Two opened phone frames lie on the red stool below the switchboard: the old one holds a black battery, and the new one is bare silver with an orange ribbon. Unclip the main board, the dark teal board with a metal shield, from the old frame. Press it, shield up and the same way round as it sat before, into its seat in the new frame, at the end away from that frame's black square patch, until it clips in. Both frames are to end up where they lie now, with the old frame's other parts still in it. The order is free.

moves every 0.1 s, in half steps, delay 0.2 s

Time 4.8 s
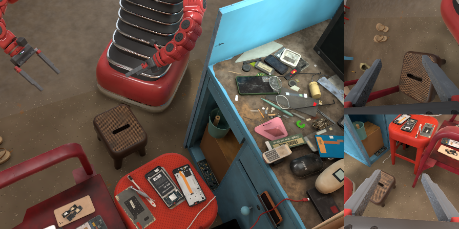C558 R414772447569560460446506416080e393713512 L485823499426567496550560563080e550754544

L499496491497498501500
L495488466492494504500
L487472430487488506500
L480454389480478510500
L477432350472470513500
L477406314466462518500
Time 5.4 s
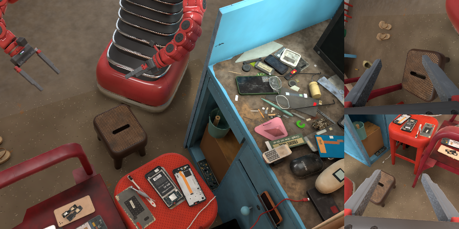C558 R414772447569560460446506416080e393713512 L484822496425566493548562562080e549754542

L483376278460452524500
L494344254456444529500
L513316242452436534500e466490418
L537286235452430538500e463482406
